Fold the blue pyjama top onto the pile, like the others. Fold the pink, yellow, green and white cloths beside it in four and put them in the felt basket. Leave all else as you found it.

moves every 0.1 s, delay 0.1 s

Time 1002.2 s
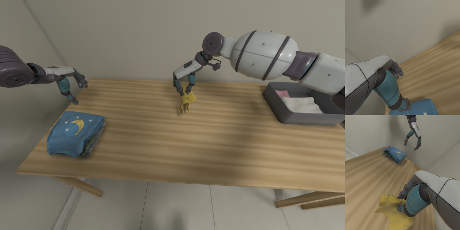C549 R511608386501600500400501504005t522538654i531564655m506563656e622549315 L392596370500599514502514401080t521492653i530392654m506392654e329533240 E500549

hold
hold
hold
R505496500
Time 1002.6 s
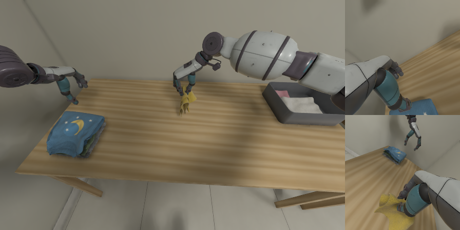C549 R511608386501600500400501504005t522538654i531564655m506563656e622549315 L392596370500599514502514401080t521492653i530392654m506392654e329533240 E500549

R510492500
R515487500
R519485501
R521483501
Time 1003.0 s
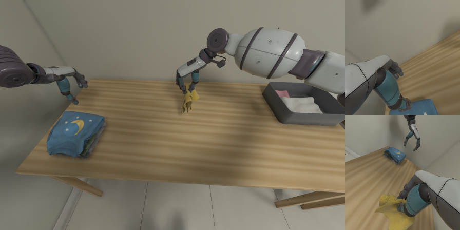C549 R516604386501600500400501504005t522538654i531564655m506563656e624548314 L392596370500599514502514401080t521492653i530392654m506392654e329533240 E500549

R521483501e511492492
R521484501e511491492
R521484502e510492492
R522485502e509493493
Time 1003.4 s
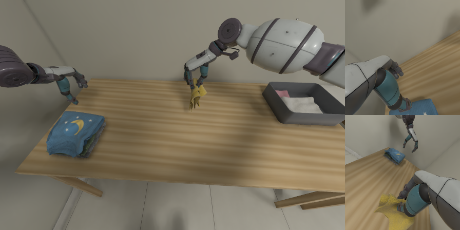C549 R525597387500600501400500504005t522538654i531564655m506563656e629544310 L392595370500599514502514401080t521492653i530392654m506392654e329533240 E500549

R522484502
R522485502
R522484502
R522485502
